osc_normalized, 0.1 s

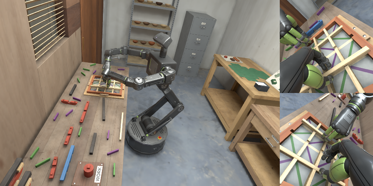R 506 -160 94, 0 0 -100, 34 94 0, 21, tips 15 29 124, 24 64 125, 7 65 125, -10 40 66, -21 39 60. L 532 -16 57, 1 1 -100, 35 94 1, 20, tips 15 -29 125, 24 -64 125, 6 -64 125, -10 -40 59, -22 -40 54. Base. Camera 901 1420 984, -37 -75 -54, -92 35 14

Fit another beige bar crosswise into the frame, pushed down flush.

[0.000, 0.000, 0.000, 0.000, 0.000, 0.000, 0.56, 0.000, 0.000, 0.000, 0.000, 0.000, 0.000, 0.000, 0.000, 0.000, 0.000, 0.000, 0.000, 0.000, 0.000, 0.000, 0.038, -0.013, 0.012, 0.001, 0.000, 0.007, 0.84, 0.000, -0.026, -0.003, 0.000, 0.013, 0.001, 0.003, 0.013, 0.000, 0.000, 0.001, 0.011, 0.004, 0.006, 0.017, 0.000, 0.000, 0.000]
